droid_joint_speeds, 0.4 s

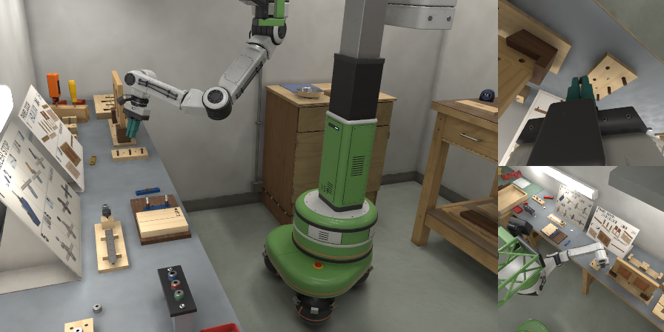R joints -37 47 73 92 -35 -91 97, 858 -107 70, 29 0 -96, -65 74 -20, 7. Torso joints 504. Base. Camera 1001 1582 622, -33 -86 -38, -94 35 4

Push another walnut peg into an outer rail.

[-0.14, -0.04, 0.46, 0.52, 0.59, 0.07, -0.12, 1.00, 0.000, 0.000, 0.000, 0.000]
